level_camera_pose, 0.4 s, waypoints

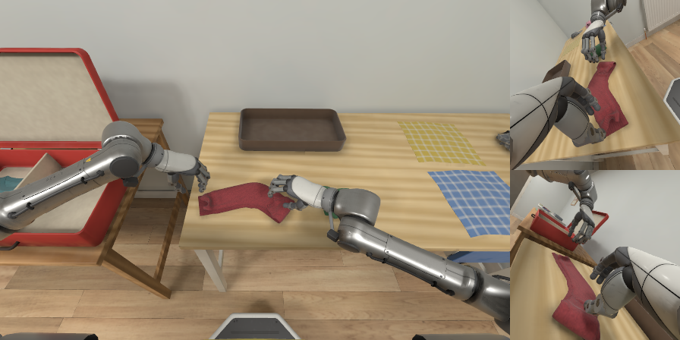R 76 573 358, -45 84 29, -71 -54 45, 42, tips 14 22 134, 25 80 135, 6 80 135, -12 81 131. L -191 540 377, 0 100 0, -96 0 -27, 36, tips 14 -24 135, 25 -77 136, 6 -77 135, -12 -77 131. Base. Head 0 50. Camera 1468, 0 77 64, 100 0 0
R519643340455584529429446545042t500500500i500500500m500500500r500500500 L452635344500600500404500473036t500500500i500500500m500500500r500500500 B500500500 E500500

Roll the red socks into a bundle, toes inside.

R521644339455585529429447545037t500504500i500499500m500499500r500497500 Lt500501499 B500501500
